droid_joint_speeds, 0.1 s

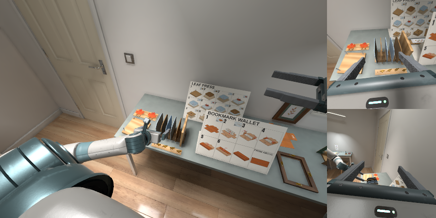R joints 47 16 -7 96 -83 83 -38, 658 -60 574, 11 99 -10, 99 -11 0, 128. L joints -2 49 -32 136 -8 -76 -108, 513 338 198, 78 15 -61, 26 -96 9, 128. Torso joints 904. Base. Camera 124 45 833, 60 39 -70, 54 -84 0

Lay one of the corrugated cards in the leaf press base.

[-0.01, 0.00, 0.00, 0.00, 0.00, 0.00, -0.01, 0.00, 0.02, -0.04, -0.13, -0.01, 0.08, -0.19, -0.20, 0.00, 0.003, 0.000, 0.000, 0.00]
